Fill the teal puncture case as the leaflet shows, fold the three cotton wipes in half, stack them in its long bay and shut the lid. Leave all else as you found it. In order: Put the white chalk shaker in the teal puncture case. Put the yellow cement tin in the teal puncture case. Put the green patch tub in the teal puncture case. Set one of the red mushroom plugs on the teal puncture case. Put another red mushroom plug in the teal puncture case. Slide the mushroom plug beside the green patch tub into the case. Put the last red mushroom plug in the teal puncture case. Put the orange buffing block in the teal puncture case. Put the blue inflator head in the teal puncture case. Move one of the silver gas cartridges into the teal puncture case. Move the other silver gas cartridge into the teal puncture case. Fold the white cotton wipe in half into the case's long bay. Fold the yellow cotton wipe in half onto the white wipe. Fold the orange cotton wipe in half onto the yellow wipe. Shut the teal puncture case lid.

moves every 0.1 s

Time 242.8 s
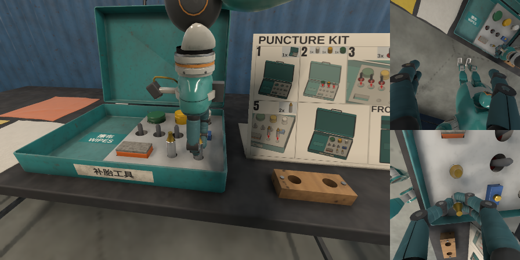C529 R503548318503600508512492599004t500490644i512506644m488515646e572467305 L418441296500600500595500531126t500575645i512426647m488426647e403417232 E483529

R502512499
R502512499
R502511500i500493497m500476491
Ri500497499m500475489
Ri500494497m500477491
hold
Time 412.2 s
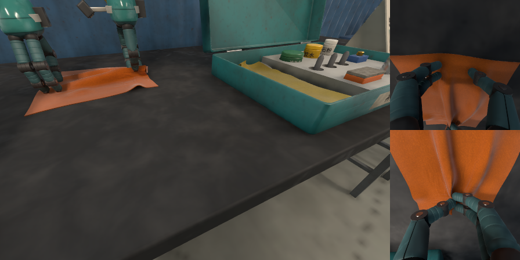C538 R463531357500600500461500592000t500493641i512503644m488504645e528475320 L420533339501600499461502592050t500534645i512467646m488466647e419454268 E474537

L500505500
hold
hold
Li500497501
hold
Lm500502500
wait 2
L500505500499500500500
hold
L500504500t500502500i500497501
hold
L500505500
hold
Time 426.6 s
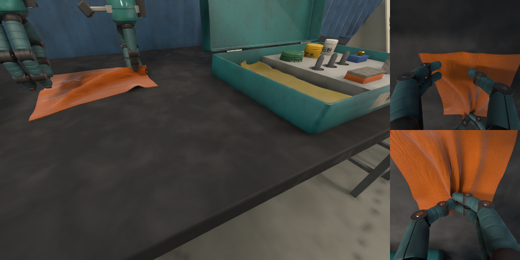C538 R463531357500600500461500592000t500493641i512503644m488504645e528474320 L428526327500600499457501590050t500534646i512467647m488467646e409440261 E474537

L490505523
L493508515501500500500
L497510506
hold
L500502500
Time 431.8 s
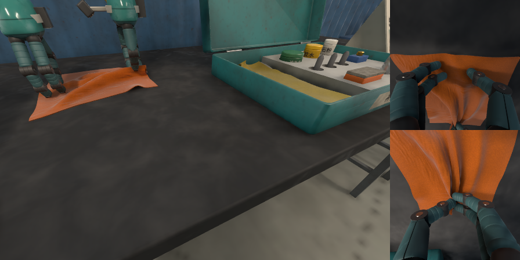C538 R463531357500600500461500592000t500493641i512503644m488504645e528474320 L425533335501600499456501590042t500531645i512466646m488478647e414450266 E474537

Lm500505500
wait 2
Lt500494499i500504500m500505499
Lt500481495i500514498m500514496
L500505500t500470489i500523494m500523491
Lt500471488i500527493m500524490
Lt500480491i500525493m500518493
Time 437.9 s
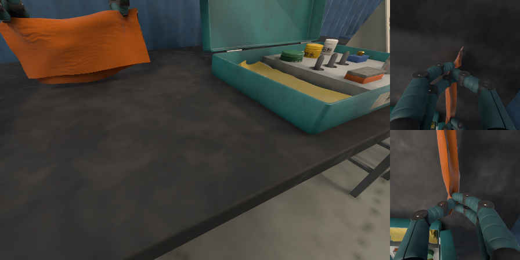C538 R464502354500600500444500583000t500493641i512503644m488504645e530461322 L427501329499600500443500583000t500502641i512491645m488505644e411429258 E474537

R499498497500489500500 L507498484500490500500
R499498497500489500500 L508498485500489499500e495486490
R498498497500490500500 L509498486500489499500
R498499496500490500500t500520489 L510498486500490500500
R498502496500489499500 L509501485499490500500
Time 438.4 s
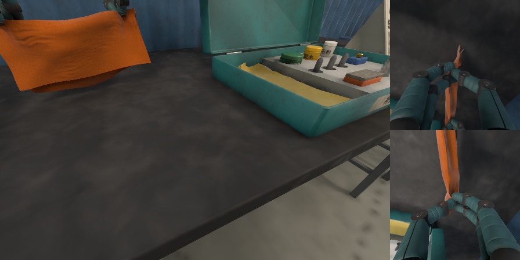C538 R464503352500600500428500570000t500494641i512502644m488504645e529461322 L432502321500600500428500570000t500501641i512491645m488505644e408424253 E474537

R497498497500489500500 L509498486500489500500
R497498496500489500500t500520488i500483490 L510499485500489500500
R498499495500489500500 L510499486500489500500
R497500495500489500500 L510499486499489500500
R497500496500489500500 L511500487499489500500
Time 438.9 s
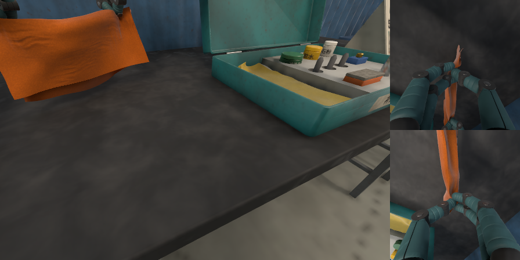C538 R462502350500600500415500553000t500494641i512502644m488505645e529461321 L438501313500600500415500553000t500501641i512491645m488505644e408419249 E474537

R497500495500489500500 L511501486500489500500
R496500494500489500500 L511500486500489500500
R496500494500489500500 L511499487500489500500
R496500494500489500500 L511500488500489500500
R496500493500488500500 L512500488500489499500
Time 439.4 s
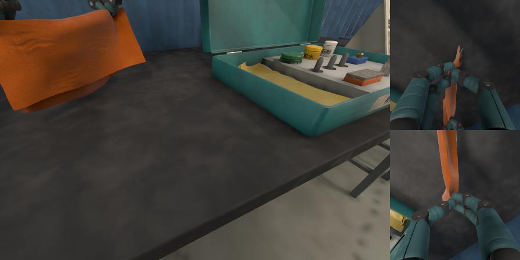C538 R460502347500600500406500534000t500494641i512502644m488505645e528461321 L444501306499600500406499534000t500501641i512491645m488505644e409414246 E474537

R496500493500488500500 L512500488500489499500
R496500493500489500500 L511500488500489500500
R495500492500489500500 L512500488499489500500e509490497
R495500492500489500500e499497501 L512500489500489500500
R496500492500489500500 L512500489500489500500
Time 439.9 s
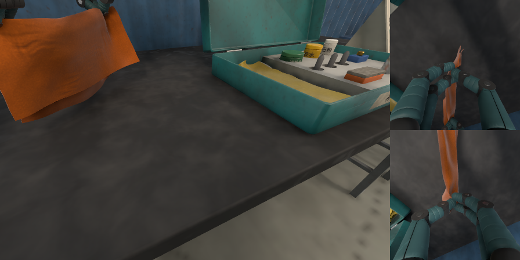C538 R458501343500600500401500513000t500494641i512502644m488505645e527460321 L450500299500600500401500514000t500501641i512492645m488505644e412408245 E474537

R496497492501489500500 L512498490500489500500
R497502492500491499500 L509502492499491500500
R498501496500494500500m500479489 L506500496500495500500
R498500498 L503500498500498500500
L501500499500499500500
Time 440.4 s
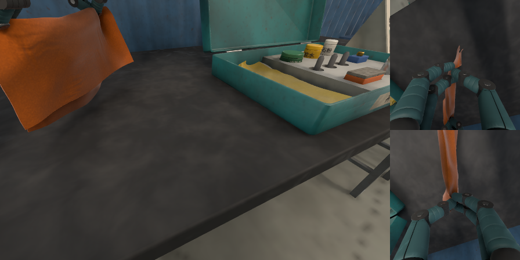C538 R456501340500600500400500500000t500494641i512502644m488505645e526460321 L455500296500600500400500501000t500501641i512492645m488505644e415405244 E474537

hold
hold
hold
hold
hold
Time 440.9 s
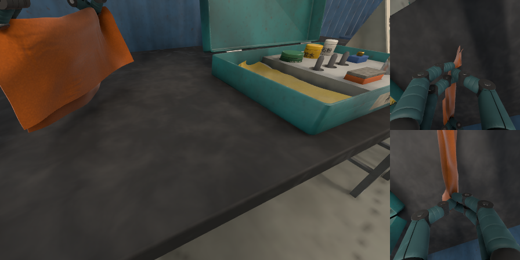C538 R456501340500600500400500500000t500494641i512502644m488504645e526460321 L455500296500600500400500500000t500501641i512492645m488505644e415405244 E474537

hold
hold
hold
R500495500 L500496500
R500484500501500500500e497495494 L500486500501500500500e496495496
R501473500502500501500e495488488 L500476500502500501500e495489493
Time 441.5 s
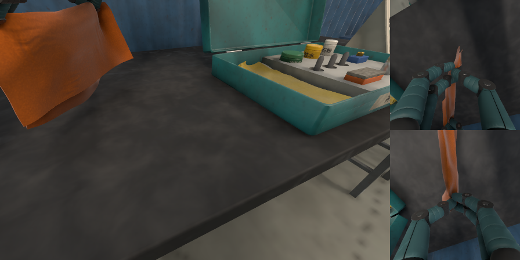C538 R456499339500600501400500500000t500494641i512502644m488504645e525460320 L455499296500600500400500500000t500501641i512492645m488505644e414406243 E474537

R500468499e494480482 L500470499502500501500e498484491
R500473499e492478479 L501473499e501485492
R500479500e491479477 L501479500e502489493
R500489501e491482475 L499488500e503495495
R500502501499500499500e488486473 L499498501498500499500e503503498
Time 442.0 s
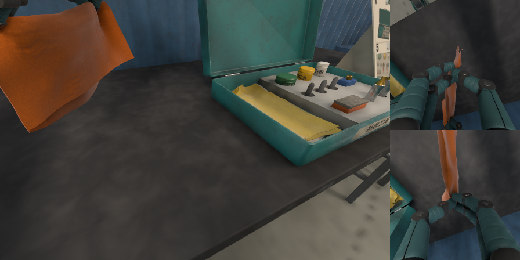C538 R457501338499600502400499500000t500494641i512502644m488504645e522464307 L455501294498600502400498500000t500501641i512492645m488505644e415415237 E474537

R500509501498500499500e490496482 L500505501e500509502
R500510500e495503495 L500507501499500499500e498508503
Re499505503 L499505500
R499494501
hold
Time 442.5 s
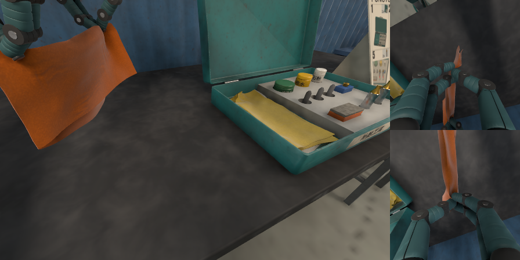C538 R457507338500600500400500500000t500494641i512502644m488504645e520467302 L455506294500600500400500500000t500501641i512492645m488505644e415421237 E474537

hold
B499498501
L500499501 B499495504
B498492507
B496488509
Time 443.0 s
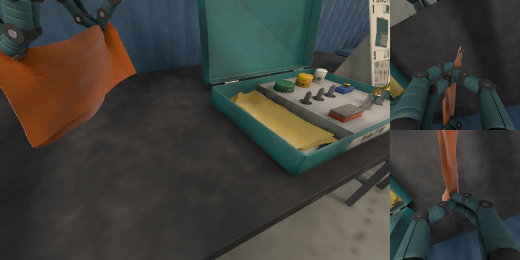C538 R457507338500600500400500500000t500494641i512502644m488504645e520467302 L455506294500600500400500500000t500501641i512492645m488505644e415421238 E474537

B495484511
B494480514
B493477517
B493475519
B492472521
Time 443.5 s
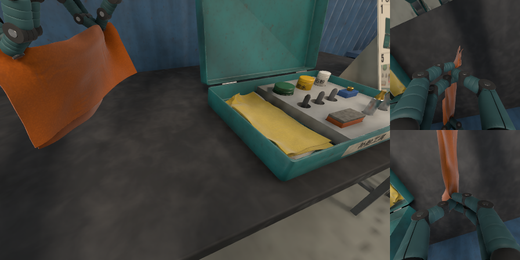C538 R457507338500600500400500500000t500494641i512502644m488504645e520467302 L455506294500600500400500500000t500501641i512492645m488505644e415421238 E474537

B491470523
B491467524
B491466525
B490464527
B489463528
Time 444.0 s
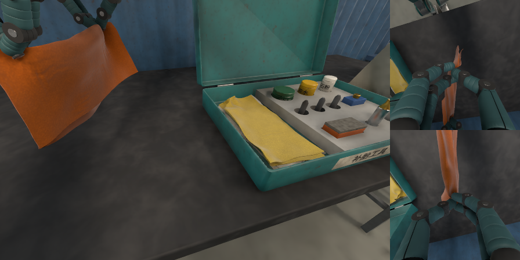C538 R457507338500600500400500500000t500494641i512502644m488504645e520467302 L455506294500600500400500500000t500501641i512492645m488505644e415421238 E474537

B489462528
Rt500520488 B489461528
B490461529
B490462529
B489462528
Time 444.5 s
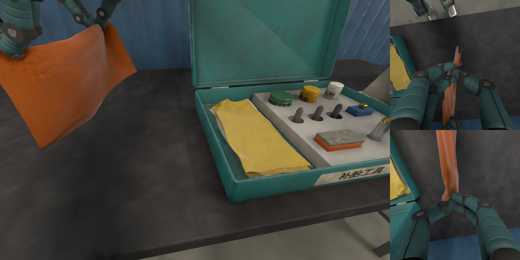C538 R457507338500600500400500500000t500494641i512501644m488505645e519467302 L455506294500600500400500500000t500501641i512492645m488505644e415421238 E474537

B489463527
B490465526
B491466525
B491468524
B492471522
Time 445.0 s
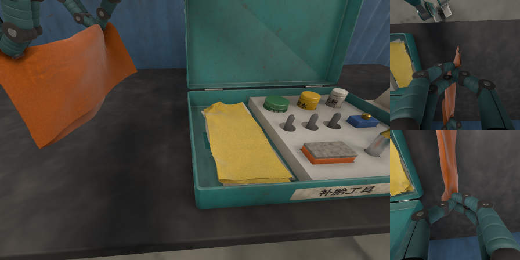C538 R457507338500600500400500500000t500494641i512501644m488505645e520467302 L455506294500600500400500500000t500501641i512492645m488505644e415421238 E474537

B493474520
B493477517
B494480515
B495483513
B496486511
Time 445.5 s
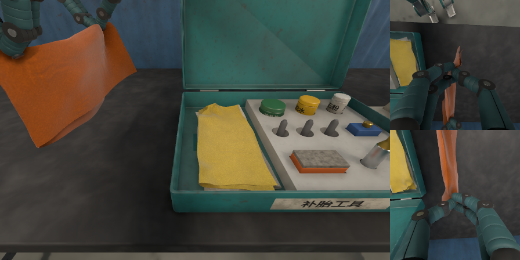C538 R457507338500600500400500500000t500494641i512501644m488505645e519467302 L455506294500600500400500500000t500501641i512492645m488505644e415421238 E474537

B497489508
B498493505
hold
hold
hold
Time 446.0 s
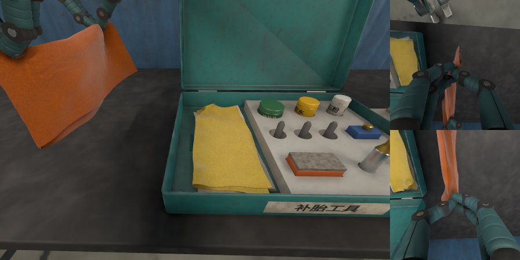C538 R457507338500600500400500500000t500494641i512501644m488505645e520467302 L455506294500600500400500500000t500501641i512492645m488505644e415421238 E474537

hold
hold
hold
hold
hold
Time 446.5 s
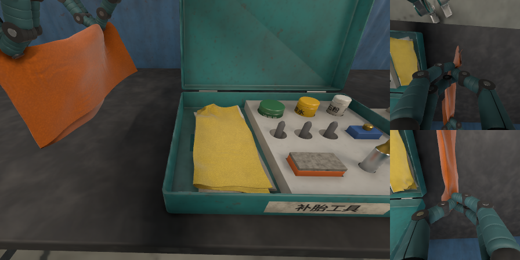C538 R457507338500600500400500500000t500494641i512501644m488505645e520467302 L455506294500600500400500500000t500501641i512492645m488505644e415421238 E474537

hold
hold
hold
hold
hold
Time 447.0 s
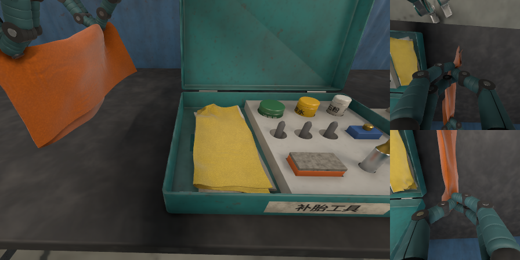C538 R457507338500600500400500500000t500494641i512501644m488505645e520467302 L455506294500600500400500500000t500501641i512492645m488505644e415421238 E474537

hold
hold
hold
hold
hold
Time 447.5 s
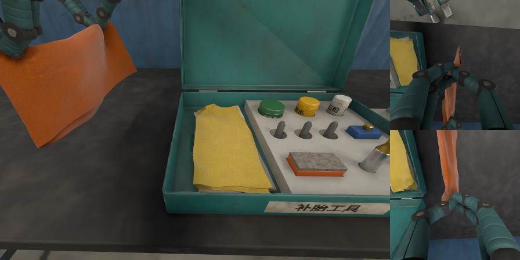C538 R457507338500600500400500500000t500494641i512501644m488505645e520467302 L455506294500600500400500500000t500501641i512492645m488505644e415421238 E474537

hold
hold
hold
R508500500 L508500500
R517501500 L516501500
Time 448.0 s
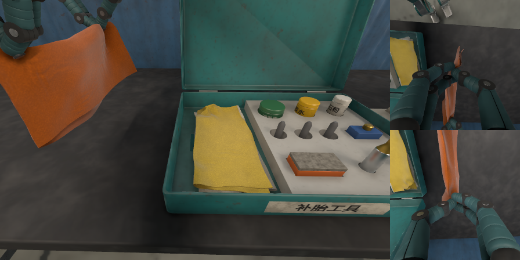C538 R458507338500600500400500500000t500494641i512501644m488505645e521468303 L456506294500600500400500500000t500501641i512492645m488505644e416421238 E474537

R525501500e529511515 L525501500
R531501500e537506518 L531501499
R533501500e540501517 L533500499
R533501499e540498514 L533501499
R532501499e539495512 L532501499
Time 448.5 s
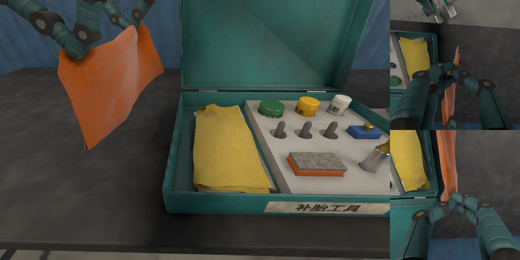C538 R474507338500600501400500500000t500494641i512501644m488505645e540471312 L472507294500600500400500500000t500501641i512492645m488505644e425420244 E474537

R533501499e539492510 L532501499
R532501499e538489507 L532501499
R532500499e538485505 L532501499
R533501500e538484503 L533501499
R533501500e536489501 L533501499
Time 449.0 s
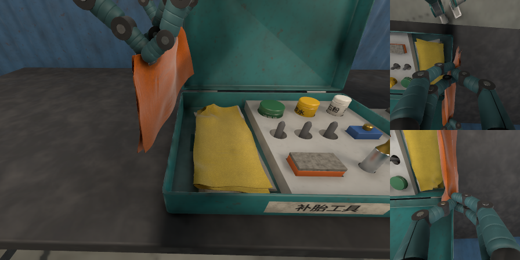C538 R492508338500600500400500500000t500494641i512501644m488505645e562465316 L490507294499600500400499500000t500501641i512492645m488505644e438420249 E474537

R532500500 L532501500
R533501499 L532502500
R533501499 L532501499
R533501500 L533500499
R532501500 L533501499
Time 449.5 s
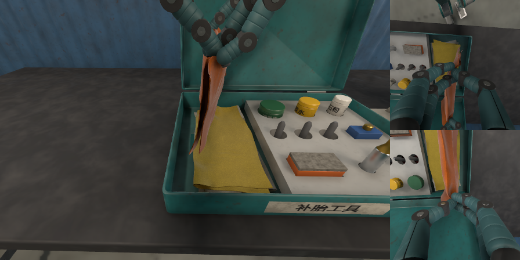C538 R510509337500600500400500500000t500494641i512501644m488505645e580464314 L508508294500600500400500500000t500501641i512492645m488505644e452421253 E474537

R532501499 L532502499
R533502499 L532502499500501499500
R533503500 L533503499
R532504500 L533504499
R532505500 L532505500
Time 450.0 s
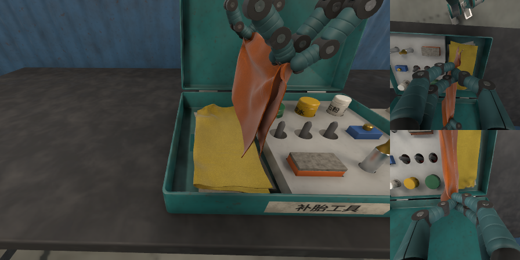C538 R528510337500600500400500500000t500494641i512501644m488505645e596463309 L526509294500600500400500501000t500501641i512492645m488505644e467425255 E474537

R532506500 L531506500
R530506500 L530506499
R524505500e519493489 L524505499
R516503499500500499500 L516503500
R507501500 L507502500
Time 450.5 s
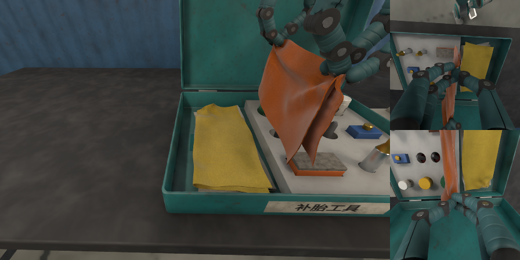C538 R542512337500600500400500500000t500494641i512501644m488505645e608461303 L539512293500600500400500501000t500501641i512492645m488505644e479431255 E474537

hold
hold
hold
hold
R501504500 L502504500
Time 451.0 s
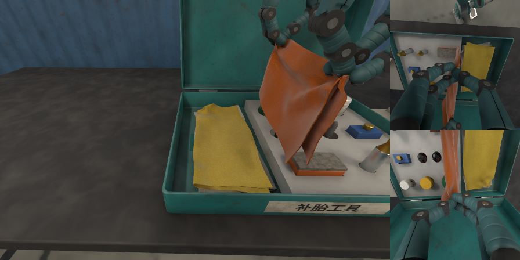C538 R542512337500600500400500500000t500494641i512501644m488505645e608461303 L540512294500600500400500501000t500501641i512492645m488505644e480431255 E474537

R503509500 L503508500
R504514500 L504513500499499500500
R503517500500500499500 L503516500499499499500
R498518500500500496500 L498518500500500496500
R493518500500500494500 L493518500500500493500
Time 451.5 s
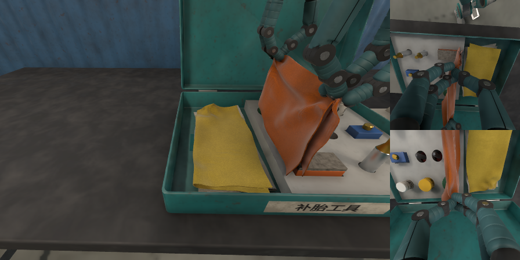C538 R543520337503600500400503501000t500494641i512501644m488505645e608464303 L541519293503600500400503500000t500501641i512492645m488505644e480435257 E474537

R488515500500500494500 L488515501500500493500
R485513500500500494500i500483490 L486513501500500495500
R484512500500500495500 L485512500500500496500
R483511500500500496500 L483511500500500496500
R483511500500500497500 L483510500500500496500
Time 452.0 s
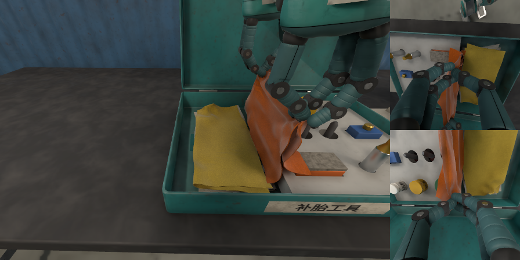C538 R536527337513599500401513501000t500495641i512501644m488505645e597469309 L534526293513599500401513500000t500501641i512492645m488505644e468436259 E474537

R483510501500500497500 L483510500500500496500
R483510500500500496500 L483511500500500496500
R483511500500500496500 L483510501500500497500
R482511500500500496500 L482511501500500497500
R483511501501500496500 L483510500500500496500
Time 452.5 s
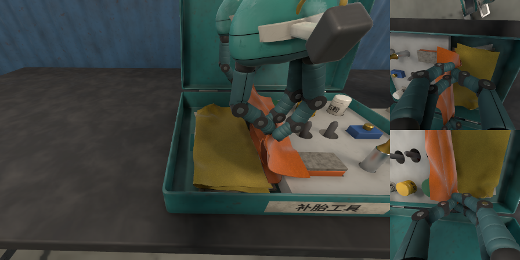C538 R527533337520598499402520501000t500495641i512501644m488505645e585474313 L525532294520598500402520500000t500501641i512492645m488505644e457438260 E474537

R483511500501500497500 L483511500500500496500
R483511500500500497500i500483490 L483511500500500497500
R483511500500500497500 L483511500499500497500
R484511500500500498500 L484511501
R485511501500500498500 L484512501500500498500
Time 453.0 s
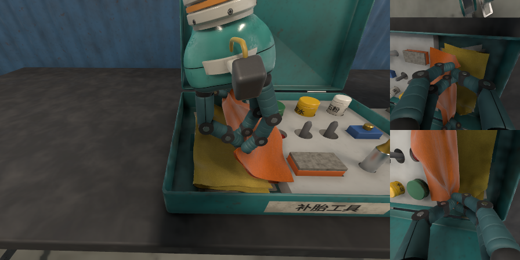C538 R518539337526597500403526501000t500495641i512501644m488505645e574478314 L516538293526597499403526500000t500501641i512492645m488505644e447442261 E474537

R485512501t500520488 L485512500
R484513500 L485512500
R485512500 L485512500
R489509500 L488509500
R493506500 L493506500
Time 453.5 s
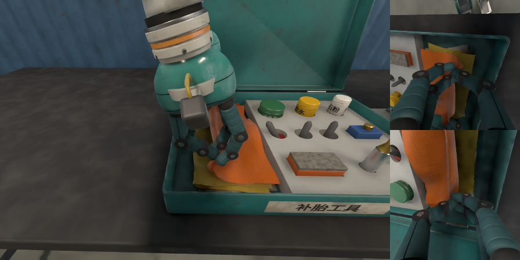C538 R510545337527596500404527501000t500495641i512501644m488505645e565481314 L508544293527596499404527500000t500501641i512492645m488505644e441445260 E474537

R496503500 L497503500
hold
hold
R498500500 L498501501
R496501500 L496502501
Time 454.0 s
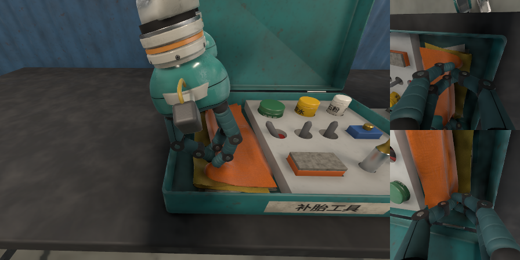C538 R508546337527596500404527501000t500495641i512501644m488505645e563482314 L506546294527596499404527500000t500501641i512492645m488505644e440446260 E474537

R494501500 L494502501
R494501500 L495501501501500501500
R497501500500499501500 L497501500
hold
hold
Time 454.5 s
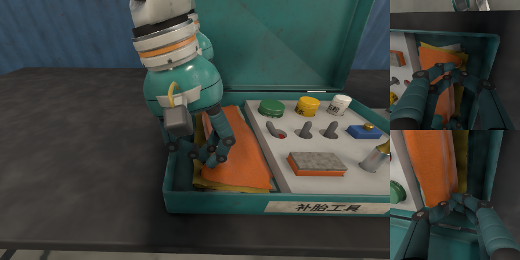C538 R507547337526597500403526500000t500495641i512501644m488505645e562482314 L505546294526597500403526500000t500501641i512492645m488505644e440445260 E474537

hold
Lm500517490
Rt500512494i500491495m500487493 Lt500489494i500512494m500508495
Rt500497501i500507500m500503499 Lt500506501i500499499m500490501
Rt500486504i500517502m500514501 Lt500518504i500490501m500477502
Rt500483504i500519502m500516501 Lt500521505i500488502m500478503
Rt500485504i500515502m500514501 Lm500482503
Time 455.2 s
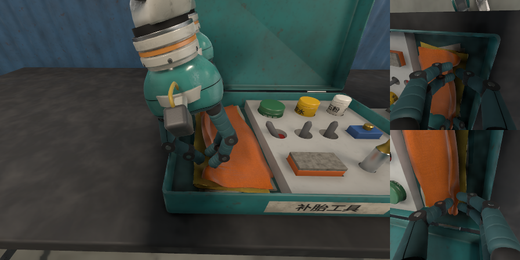C538 R507547337526597500403526500013t500485644i512514646m488514646e562482314 L505546294526597500403526500010t500514644i512485646m488488645e440445260 E474537

Rt500494502i500507501m500506501 Lt500508502
Rt500499500i500501500 Lt500502500i500498500
hold
Rm500499500
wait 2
R497495500 L497495500
